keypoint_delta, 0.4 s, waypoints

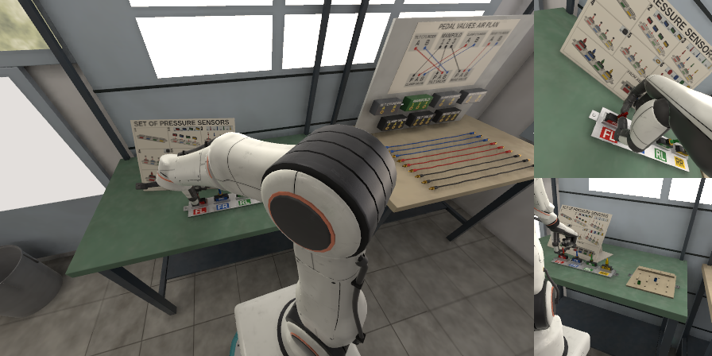R -272 580 486, -2 100 0, -14 0 99, 0, tips 24 52 153, 27 81 156, 9 65 89, -15 61 80, -31 60 72. Base. Camera 1492, 0 70 72, 100 0 0

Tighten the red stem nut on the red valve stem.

R499506497494499501513499499t504514494i502485492m500500500r500500500l501500500 B500500500
